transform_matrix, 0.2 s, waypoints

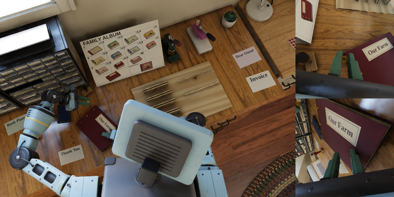R 374 211 51, 25 75 -62, -19 -59 -79, 25. L 555 309 85, 8 -70 -71, -99 -11 0, 15. Base. Camera 98 0 1435, 32 -1 -95, -4 -100 0
right matrix: 0.950 -0.189 0.250 0.374 -0.314 -0.586 0.747 0.211 0.005 -0.788 -0.615 0.051; gripper: 0.025
left matrix: 0.083 -0.993 0.079 0.555 -0.703 -0.114 -0.702 0.309 0.707 0.002 -0.708 0.085; gripper: 0.015
base: 0.000 0.000 0.000

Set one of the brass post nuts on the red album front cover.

right matrix: 0.948 -0.194 0.252 0.375 -0.318 -0.590 0.742 0.210 0.004 -0.784 -0.621 0.047; gripper: 0.026
left matrix: 0.082 -0.994 0.077 0.553 -0.704 -0.112 -0.701 0.322 0.705 0.004 -0.709 0.067; gripper: 0.000
base: 0.001 0.000 -0.001
